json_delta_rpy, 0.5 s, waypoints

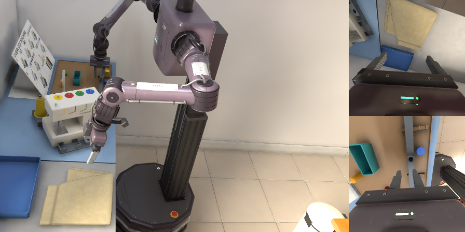R 318 -426 85, 1 1 -100, -98 18 0, 31. L 478 407 320, 24 -10 -97, 1 99 -10, 110. Base. Camera 627 1388 1282, -33 -72 -61, -94 28 18

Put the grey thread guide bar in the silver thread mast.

{"right": {"position": {"x": -17.2, "y": -13.7, "z": -6.2}, "rotation": {"roll": -0.7, "pitch": 0.2, "yaw": 0.6}}, "left": {"position": {"x": 0.2, "y": 0.1, "z": -0.2}}, "base": {"forward": -0.1, "left": 0.0, "turn_left": 0.0}}
